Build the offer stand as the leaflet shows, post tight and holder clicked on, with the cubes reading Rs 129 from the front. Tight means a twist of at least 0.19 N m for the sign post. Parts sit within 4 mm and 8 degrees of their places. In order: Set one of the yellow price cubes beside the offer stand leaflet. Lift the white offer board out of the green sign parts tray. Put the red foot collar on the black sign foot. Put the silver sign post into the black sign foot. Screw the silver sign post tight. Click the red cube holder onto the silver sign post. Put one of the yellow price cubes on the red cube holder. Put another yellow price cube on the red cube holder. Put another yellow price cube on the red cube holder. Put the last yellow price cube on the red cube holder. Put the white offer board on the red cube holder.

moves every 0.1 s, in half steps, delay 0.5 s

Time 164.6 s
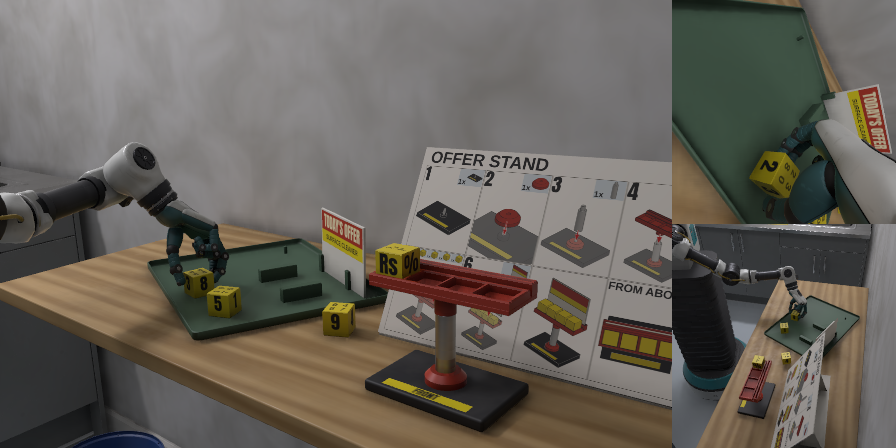C514 R435597546512590459580516558045t516516625i524576626m507575626r490540566l479539560e367552485

Rt501516497i499495499m499493498r500500497l500500497
Rt501516497i499493498m499492497l501500497
Rt501516497i499492498m500491497r500500497
R497494499r500500497l501501497
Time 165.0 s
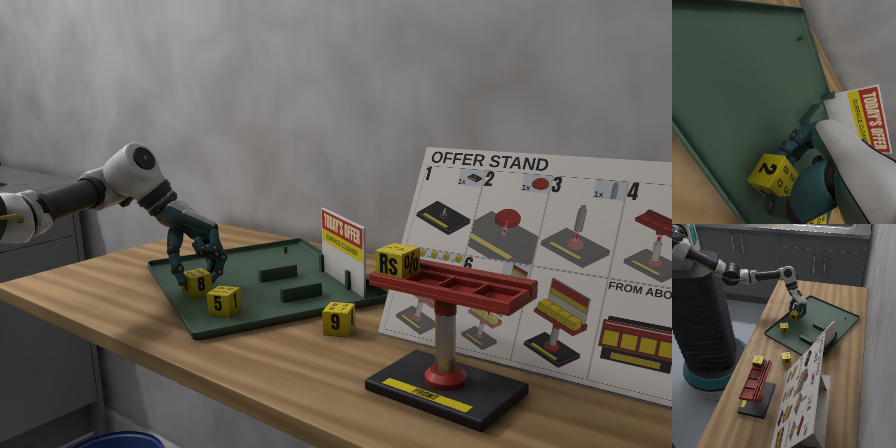C514 R435597546512590459580516558038t515517625i524571626m507569626r490540566l479539560e367552485

R497488499
R502478499500498500500r500500497l500500498
R513462500501492502500l500500498
R530448499502484504500r500501497l500500498
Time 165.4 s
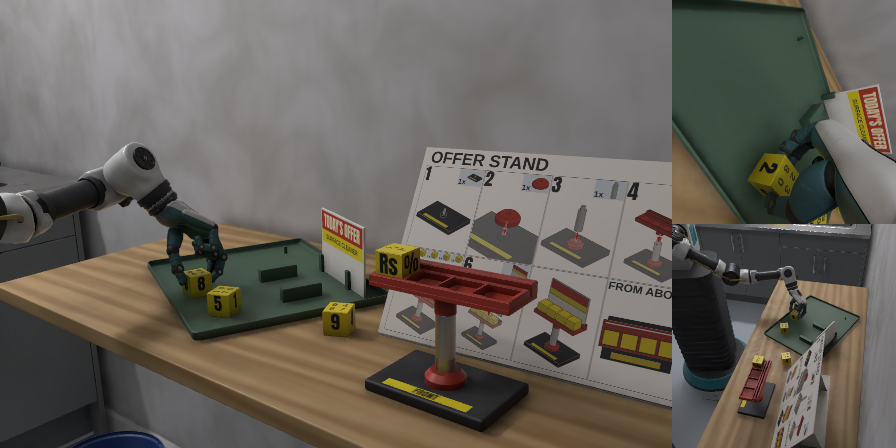C514 R435597546512590459580516558036t515519624i523571625m506569626r490540563l479539557e367552485

R552436497503474505500
R569430496503466507500
R581424493502456508500t500516497i500493499r499501499l500501499
R584422486501450506500
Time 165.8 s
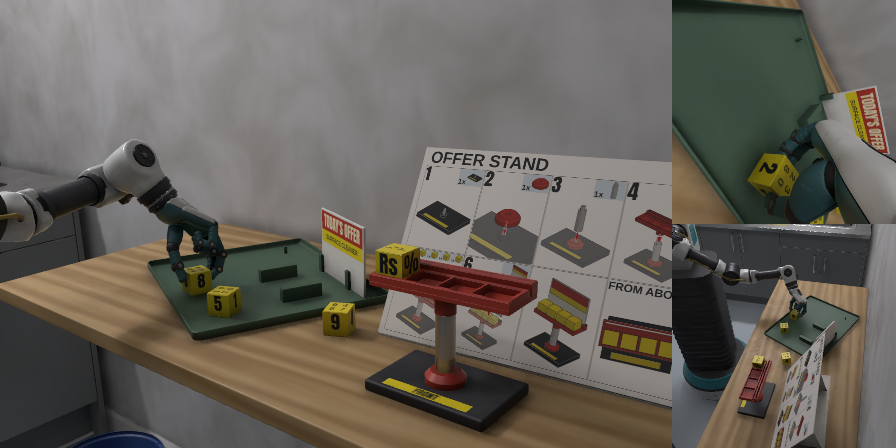C514 R436595546512590459579516559036t515519624i523571625m506569625r490540560l479540554e367551485

R582422476500444504500
R573424472499442503500r500501499l500501499
R564426467496438502500
R554430465496436500500
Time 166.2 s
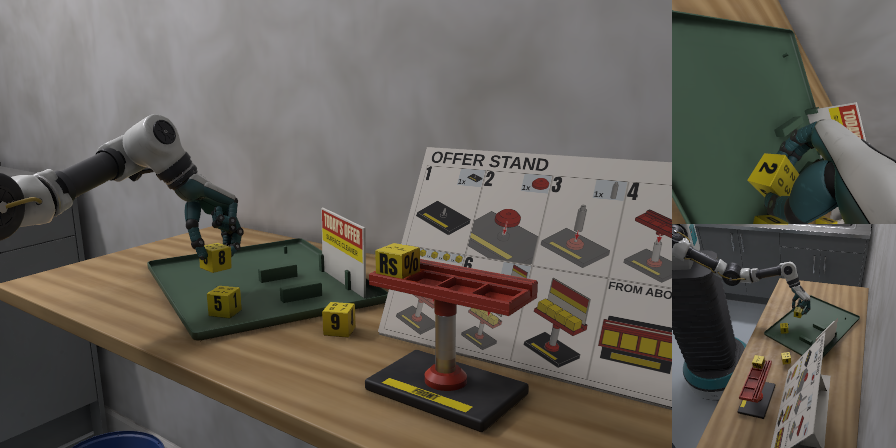C514 R447584546516591463566518573036t515519624i523571625m506569625r490541557l479540552e374548484

R545436463495436498500
R536440465496438497500
R529446468496444497500
R520456473498452496500
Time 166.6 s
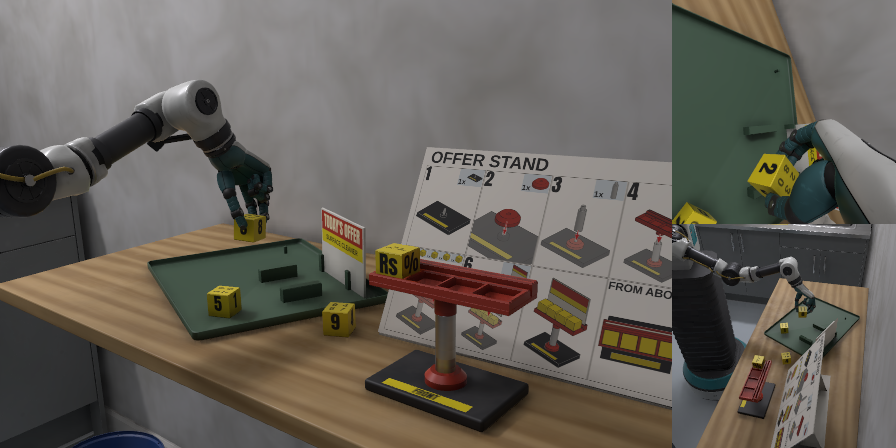C514 R463570542525592469535521591036t515519624i524570626m506569625r490542556l478541551e387539482

R512468479498466496500
R507476486499476498500
hold
R496492497500496500500
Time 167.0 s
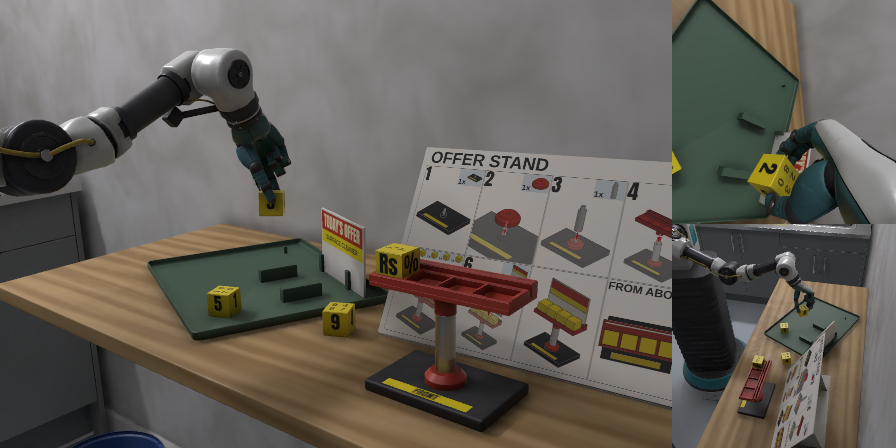C514 R472558536537591480495524597036t515519624i524570626m506569625r490542556l478542551e397531477

Rt502516497r500501500
hold
hold
hold
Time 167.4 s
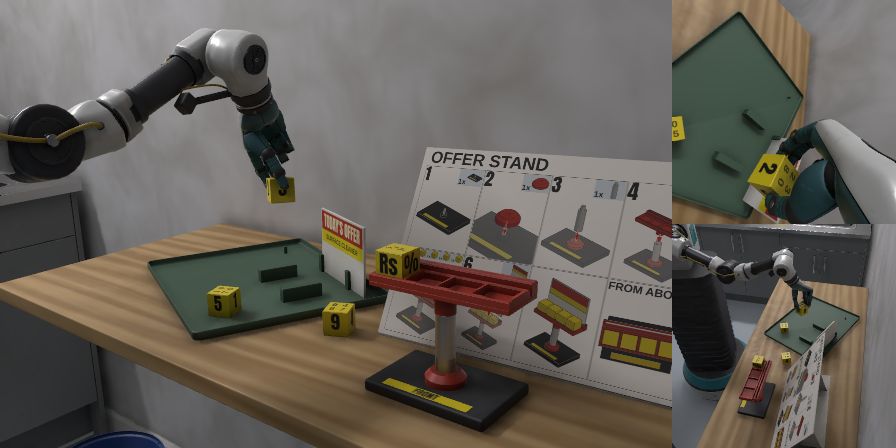C514 R475553533542590488475525594036t515519624i524570626m506569625r490542556l478542551e402526474

hold
B503493494
B507480484
B512466473
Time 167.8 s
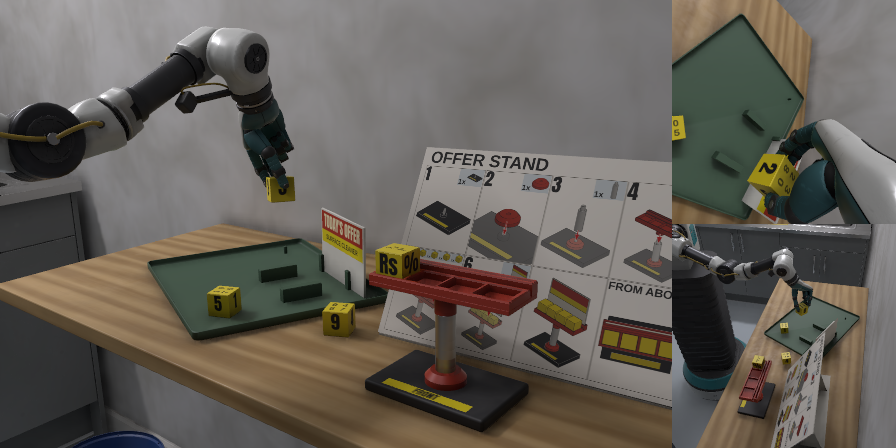C514 R475553533542590488474525593036t515519624i524571626m506569625r490543556l478542551e402526474

B515454463
R513504494 B518446457
B520440452
B520440452
B518443455
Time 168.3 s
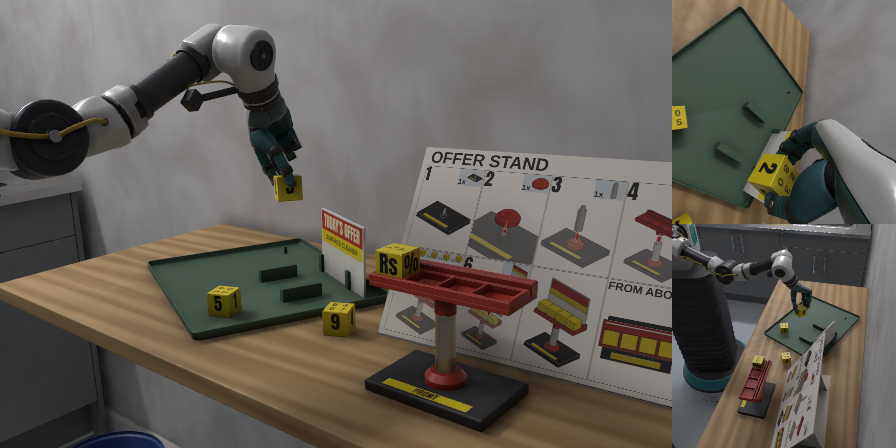C514 R481552528543589486477525594036t515519624i524571626m506569625r490543556l478542551e406526472

B516451461
B512462469
B508475479
hold
